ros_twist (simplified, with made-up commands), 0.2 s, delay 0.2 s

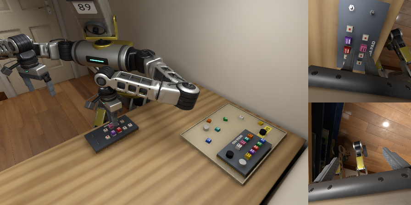R 306 -175 138, 0 0 -100, 0 -100 0, 110. L 308 169 59, 0 -1 -100, -53 -85 0, 24. Base. Camera 775 509 563, -76 -26 -59, -32 95 0

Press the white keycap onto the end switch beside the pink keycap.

right_twist: {linear: {x: 0.000, y: 0.000, z: 0.000}, angular: {x: 0.00, y: 0.00, z: 0.00}}
right_gripper: {position: 0.110}
left_twist: {linear: {x: -0.078, y: 0.272, z: 0.001}, angular: {x: 0.02, y: 0.01, z: -0.68}}
left_gripper: {position: 0.024}
cmd_vel: {linear: {x: 0.000, y: 0.000}, angular: {z: 0.00}}
